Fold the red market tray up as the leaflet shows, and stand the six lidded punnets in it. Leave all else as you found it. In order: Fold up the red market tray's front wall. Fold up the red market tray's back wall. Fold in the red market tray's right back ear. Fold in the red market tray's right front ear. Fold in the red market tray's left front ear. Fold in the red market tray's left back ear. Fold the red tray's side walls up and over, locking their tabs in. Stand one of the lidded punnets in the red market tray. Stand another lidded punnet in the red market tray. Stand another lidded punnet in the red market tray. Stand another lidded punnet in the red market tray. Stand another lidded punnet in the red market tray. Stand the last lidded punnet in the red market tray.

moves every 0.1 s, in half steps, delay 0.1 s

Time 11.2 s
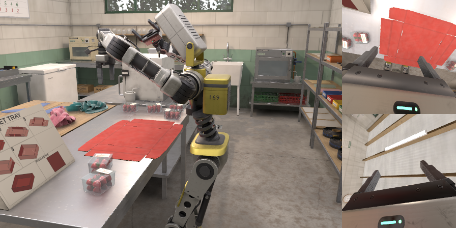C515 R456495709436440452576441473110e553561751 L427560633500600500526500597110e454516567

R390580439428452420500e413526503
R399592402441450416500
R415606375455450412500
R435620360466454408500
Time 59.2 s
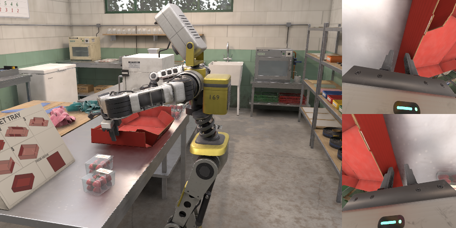C515 R472624741490592462523539589029e547556752 L439624610510592538523461589030e459564523

R499498496502500500516 L501498504500500500516
R496488486504500499500 L504488514496500501500
R494478475506500497515 L506478525494500501515
R491476469506500497500 L509476531494500501500e476484532
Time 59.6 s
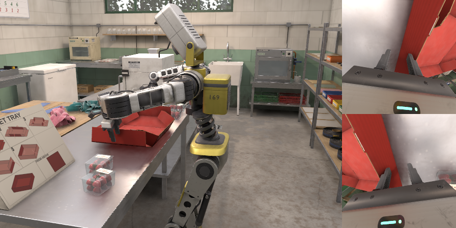C515 R472623740490593463523538590045e547556752 L439623611510593537523462590045e458563524

R491482467506500499512 L509482533494500503512e476482532
R491488465 L509488535
R491492463500500500508 L509492537500500500508
R489496463 L507496537
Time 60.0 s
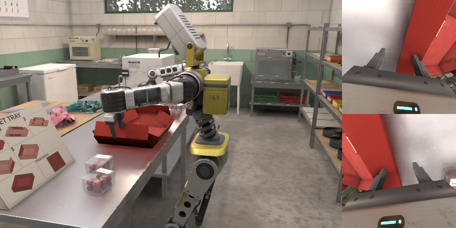C515 R471619733491594467524534591072e546556752 L441619618509594533523466591072e453560530

R489502463498500500503 L509502535500500500503
R491504463 L509506537
R491506465 L509510537
R494506475 L509520533498500500500
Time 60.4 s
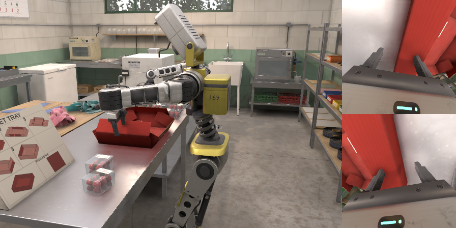C515 R468619724491594467524534591082e543555752 L443619627509594533523466591082e448561539

R496504484 L508530527494500501495
R496506488e494490499 L507536523490500501500
R496510488502500500500e490494499 L505538518486500504493
R496516486504500499500e490500499 L504538512484500504500
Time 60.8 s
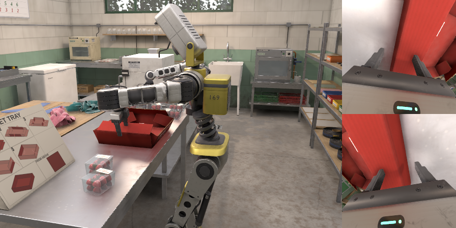C515 R467620721491594466524535591082e541554752 L444623633508595531523468592078e446562544

R496524484506500497496e482502499 L503536506482500503500
R495528482508498497500e475498498 L500534498484500500497
R496532484510498497492 L499532492
R496532484514500496500 L498528488
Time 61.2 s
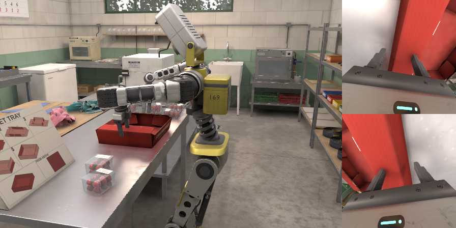C515 R467624718492595470524531592078e538554752 L445625637506596526524474593071e444562551

R496532488517500493490 L498520486494500501508
R499532490517500493500 L496510486500500498500
R499526496518500495493 L496496488504500497500
R502524498516500496500 L499492492504500499500
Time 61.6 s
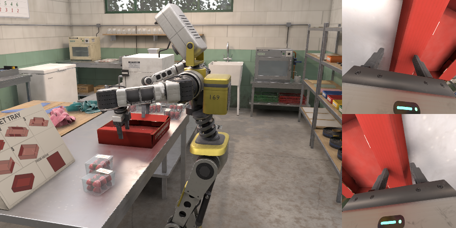C515 R466629715494598480525521595060e533553751 L445627635507596526524473593079e444563550

R502520498513498494495 L499498496500500500494
R502520500511500494500 L500512502492500501500
R502520500510500497495 L501522506484500504488
R502520500510500497500 L501526508480502505500
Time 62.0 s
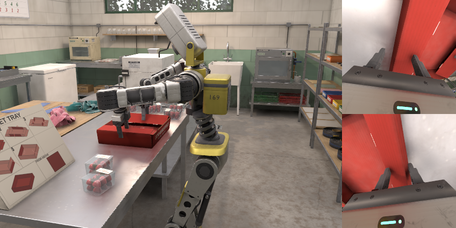C515 R465631714497599489525512596048e528553750 L445626635507596527524472593073e445563549

R499520496508500497496 L501530506478502503489
R499518496506500497500 L500532502480500503500
R500516500 L500532500480500505489
R500514500502500498500 L500530500480500505500
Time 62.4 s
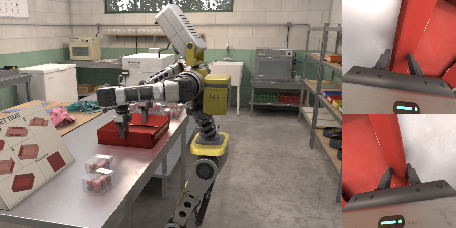C515 R465634714498600495525505597041e525553749 L445631637504599515525484596050e443563558

R500510502 L499526496480500505500
R500506502502500500497 L499518494
L497510494
hold
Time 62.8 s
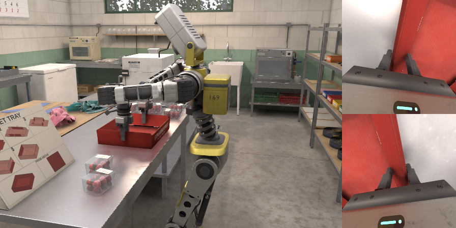C515 R465636714499600496525504597038e524553749 L446635638501600505525495597040e442564565

hold
R491512505503500490500 L488514502491500491500
R483520509503500479497 L483522507486500484497
R485526508502500475500 L484526504485500482500
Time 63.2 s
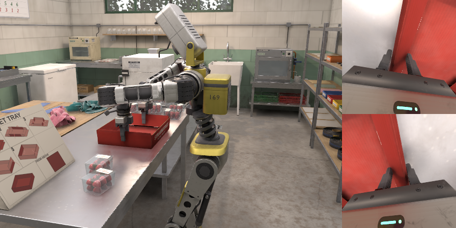C515 R465637714504600497525502597035e518553747 L445636638505600501525498597040e442565569

R495524505501500480500 L492526497488500484500
R501522504500500484500 L497528496492500487500
R501522504500500488494 L497526496494500489493
R501518506501500492500e485502492 L497522492495500491500
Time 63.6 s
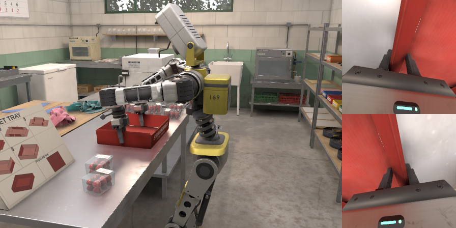C515 R463640715516599497525499597036e512554744 L443639639515599495525501597038e442567572

R501514506503500493500 L497518492493500495500
R502510516505500493503 L496514484492500497500
R506504525507500495500 L492508475492500499500
R507502533 L491504467492500499503
